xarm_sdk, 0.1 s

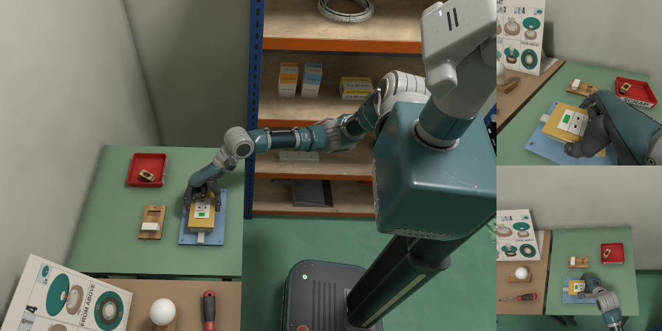R 513 -53 55, -7 54 -84, 99 11 -1, 49, tips 14 3 124, 15 89 125, 7 45 63, -10 43 56, -22 41 51. Camera 332 455 992, 6 -58 -81, -99 -13 2
arm.set_servo_cartesian([513.0, -53.2, 55.2, -179.3, -33.1, 95.7])
arm.set_gripper_position(430)
arm.move_thumb(14.4, 3.3, 124.4)
arm.move_index(15.1, 89.1, 125.3)
arm.move_middle(6.5, 44.6, 62.8)
arm.move_ring(-9.9, 43.3, 55.7)
arm.move_little(-21.6, 41.3, 50.7)

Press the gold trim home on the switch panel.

arm.set_servo_cartesian([512.5, -53.5, 59.7, -179.0, -33.1, 95.7])
arm.set_gripper_position(456)
arm.move_thumb(14.4, 0.4, 124.4)
arm.move_index(15.1, 93.2, 125.3)
arm.move_middle(6.5, 44.6, 63.8)
arm.move_ring(-10.0, 43.6, 55.5)
arm.move_little(-21.2, 41.3, 50.8)
